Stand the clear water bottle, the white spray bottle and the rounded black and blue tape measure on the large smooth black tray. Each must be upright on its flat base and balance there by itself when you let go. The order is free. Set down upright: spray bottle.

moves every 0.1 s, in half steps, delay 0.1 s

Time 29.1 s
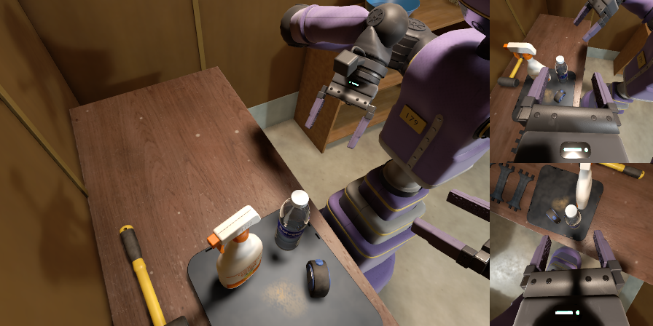C554 R535597334463574444417500556068e529587404 L558583293444533576582510556068e621607272

hold
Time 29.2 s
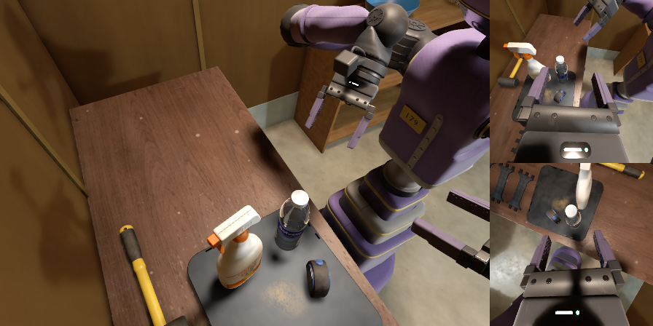C554 R535597334463574444417500556068e529587404 L558583293444533576582510556068e621607272

done
